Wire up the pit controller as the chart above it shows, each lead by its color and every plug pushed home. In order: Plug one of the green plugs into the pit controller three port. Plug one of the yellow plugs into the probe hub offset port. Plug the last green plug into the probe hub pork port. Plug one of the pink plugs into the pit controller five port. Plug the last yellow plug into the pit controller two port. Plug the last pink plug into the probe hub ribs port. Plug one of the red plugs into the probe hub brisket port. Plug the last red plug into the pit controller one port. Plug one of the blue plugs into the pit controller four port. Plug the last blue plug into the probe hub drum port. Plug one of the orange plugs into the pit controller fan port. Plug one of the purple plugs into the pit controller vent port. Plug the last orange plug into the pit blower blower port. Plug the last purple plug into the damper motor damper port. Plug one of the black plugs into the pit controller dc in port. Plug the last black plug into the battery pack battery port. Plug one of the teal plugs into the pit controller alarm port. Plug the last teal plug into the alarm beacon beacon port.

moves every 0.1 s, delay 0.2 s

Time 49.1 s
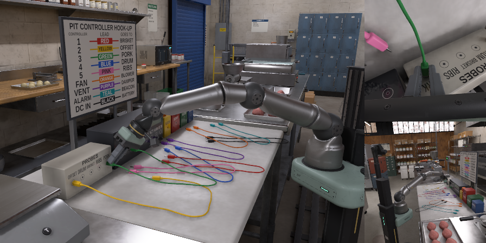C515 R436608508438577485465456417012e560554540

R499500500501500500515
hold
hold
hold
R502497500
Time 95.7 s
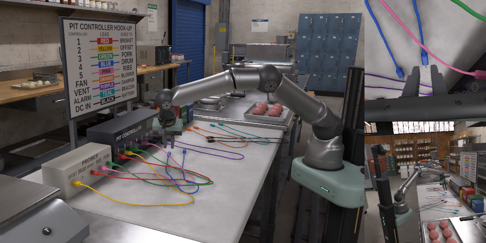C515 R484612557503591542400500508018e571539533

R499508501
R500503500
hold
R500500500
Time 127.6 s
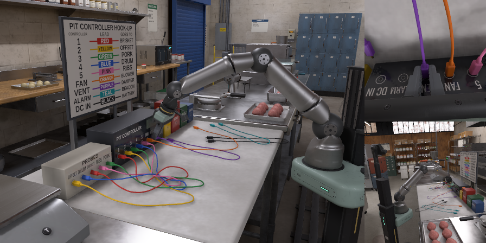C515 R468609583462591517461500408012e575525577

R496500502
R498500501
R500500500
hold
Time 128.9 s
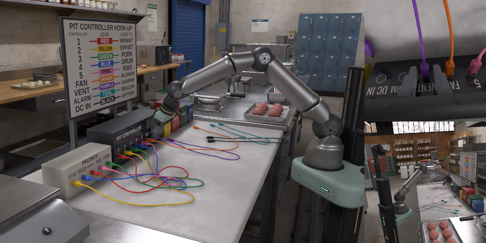C515 R468608583460590517461500408027e576524577

R523485525500505500500e521484510
R527491537500507500500e521485514
R528498543500508499500
R528500546500508499500
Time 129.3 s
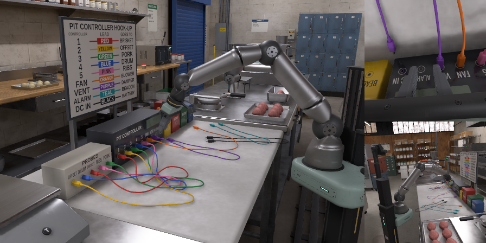C515 R477601590461590519455500410027e583518579

R528500547500508500500
R528500546500508500500
R528500546500508499500
R528500546500508499500
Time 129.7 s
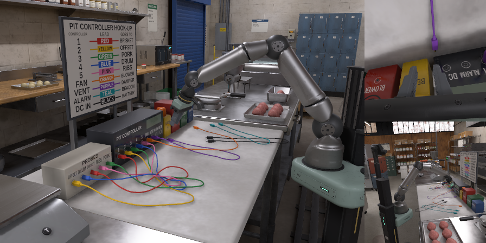C515 R489601611464590524445500417027e592513584

R528500546500508500500
R529502546500508500500
R529505545500508500500
R528508545500508500500
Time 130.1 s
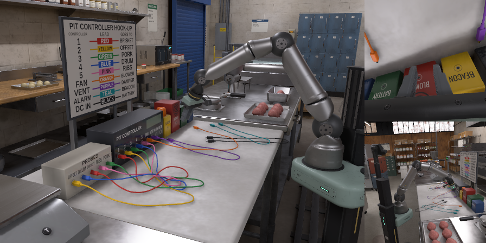C515 R502601631467590528435500424027e598510589

R526510542500508499500
R521511533500506500500e505502514
R515509523500504500500
R508505512
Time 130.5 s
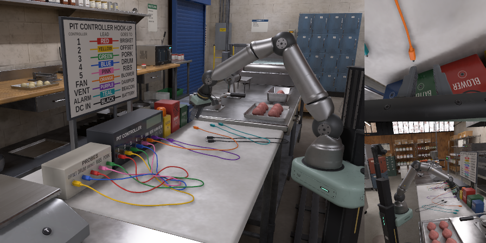C515 R514605650471591531426500432027e602510594

hold
R500500500
hold
hold
R500501500
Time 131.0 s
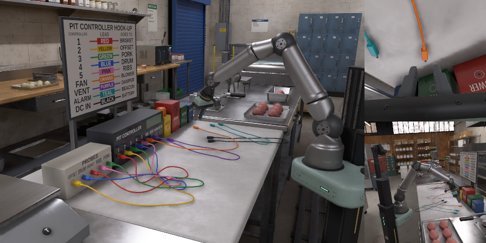C515 R517607654472591532425500434027e603510597

R499511501
R498522502500501500500
R497524502
R498520501
R499514501
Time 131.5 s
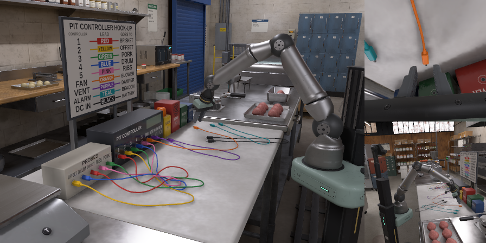C515 R516611655473591532424500435027e600512598

R499509501
hold
hold
R500499500500501500473
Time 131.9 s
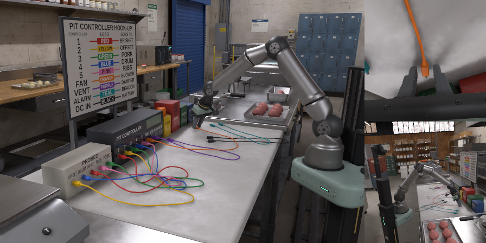C515 R516618655473591532424500435027e597515599

R500500500
hold
hold
hold
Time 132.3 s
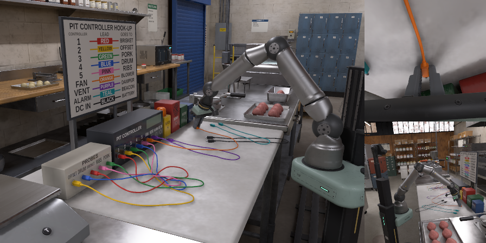C515 R516618656473591532424500436012e597515599

hold
R497486496500496500500
R493473492500492500500
R488470487500488501500
R483476481500484501500
R480487478501482500500
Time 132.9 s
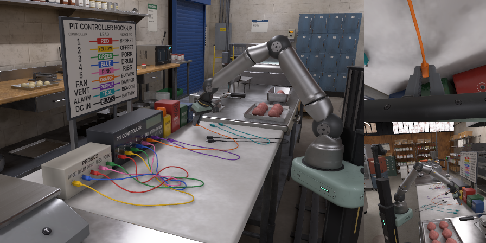C515 R514612654471591531428500431012e600513599

R479499477500482500500
R479506480500484501500
R480506485500487501500
R480505492500491500500
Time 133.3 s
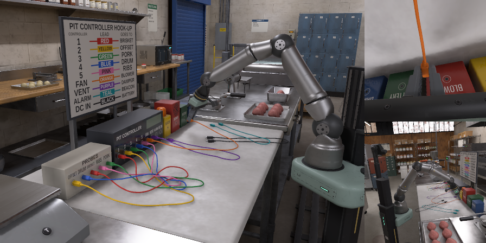C515 R506606644464590523448500415012e602512600

R482505500500495500500
R489503501e495508508
hold
hold
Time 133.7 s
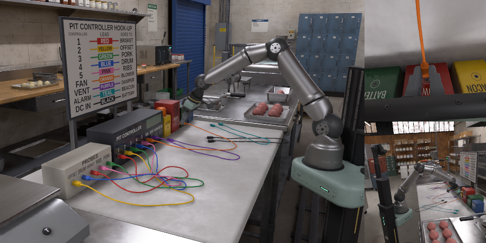C515 R497609641460590517461500408012e597516604

hold
hold
R498499501
R496499502500501500500
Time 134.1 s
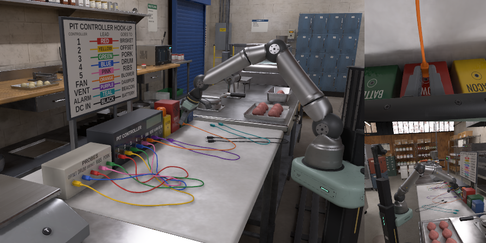C515 R496609641460590517461500408012e597517605

R495500502
R496500502
R495500502
R494500503
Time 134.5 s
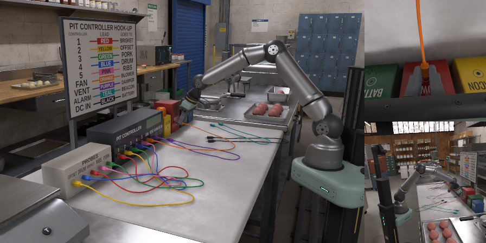C515 R495609642460590517460500408012e596518605

R493500503
R492500503
R491500504
R491500504
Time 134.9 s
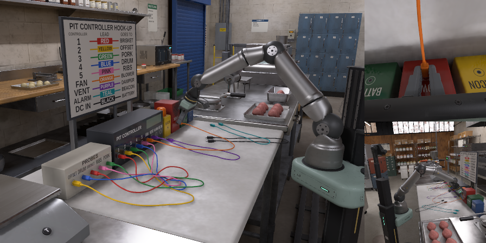C515 R494609642461591517460500408012e595519606

hold
hold
R496500502
R498500501
R500500500
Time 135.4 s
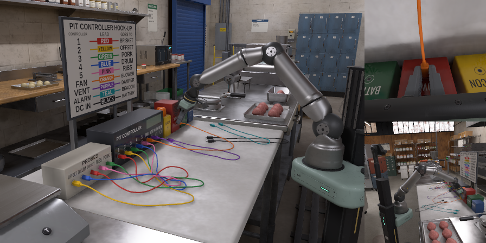C515 R493609642462591517460500408012e594520606

hold
hold
R500500500500500500515
hold
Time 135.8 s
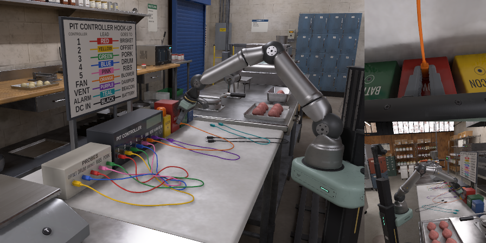C515 R493609642460590517460500408012e595519606

hold
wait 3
R501498500
R504490498
R507482494
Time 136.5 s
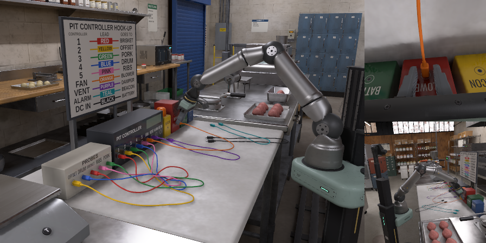C515 R493609642460590517460500408027e595519606

R505482483500501500500
R501487472500502500500
R495493462500503499500
R491498458499504499500
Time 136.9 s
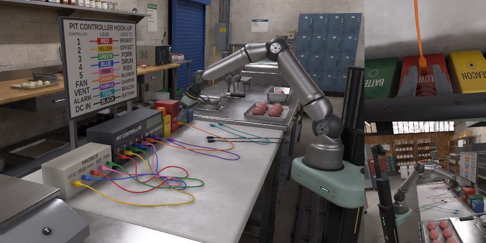C515 R495603639460590518460500408027e598516602

R488503456499504500500
R488506457500504500500
R487509458500504499500
R487511462500504499500
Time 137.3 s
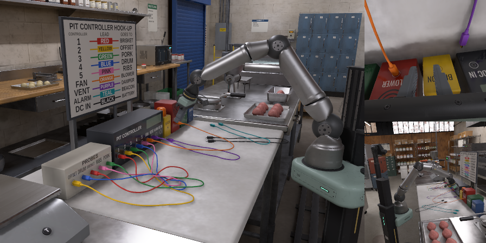C515 R492601621461590519455499411027e595513592

R490510471500503500500
R493508480500502500500
R497504491
hold
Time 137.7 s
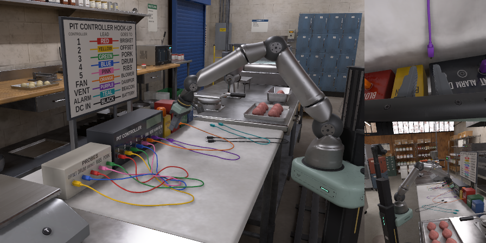C515 R486606604463591521450500413027e589514583

hold
R499500500
R499503500
R499513501
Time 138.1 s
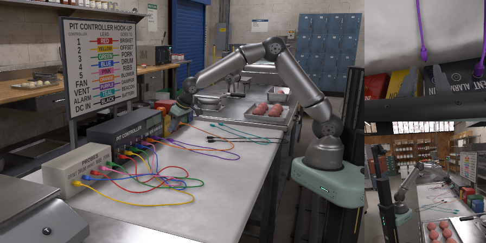C515 R485607602464591521449500414027e588515582

R498522502500499500500e492508506
R497523502
R498519502
R498513500
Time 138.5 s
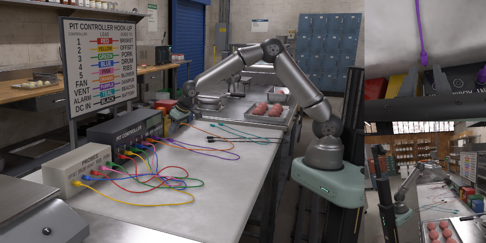C515 R485612602463591521450500414027e586517583

R499508501
hold
R500501500
R500500500500500500473
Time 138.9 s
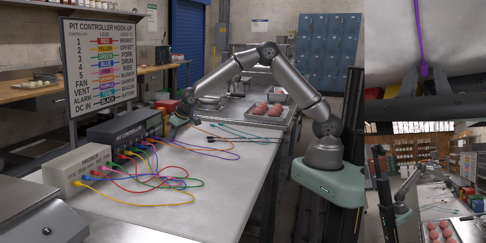C515 R484618603463591521450500413027e583519584

hold
hold
hold
hold
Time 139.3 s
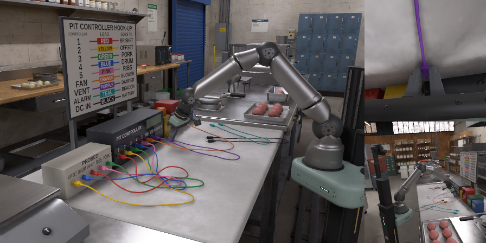C515 R484618603463591521450500413012e583519584

hold
R506487500500499500500
R514473501
R521461503500498501500
R525458504500497500500
R534462509500497500500
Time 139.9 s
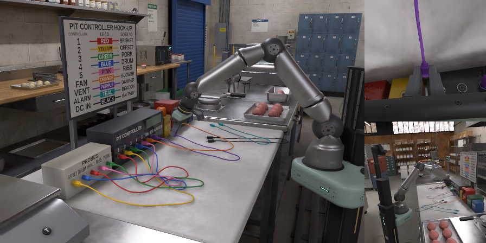C515 R488610603463590521451500413012e588516584

R541470514500497500500
R545477518500497500500
R546481520500497499500
R543486527500497499500
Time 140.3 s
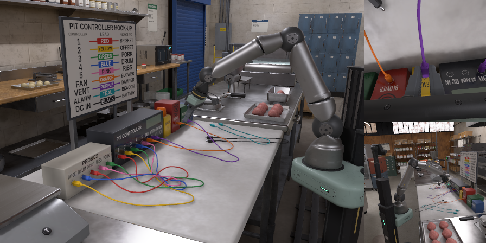C515 R504595608461590519455500411012e605505583

R539491535500498500500
R531497542
R524501548500499500500
R522503551e506502519
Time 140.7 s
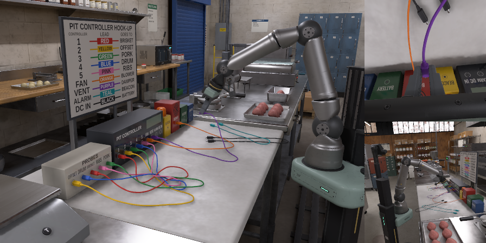C515 R522589621460590518459500409012e621499581

R522503550500499500500
R522503550
R520504550
R513508551
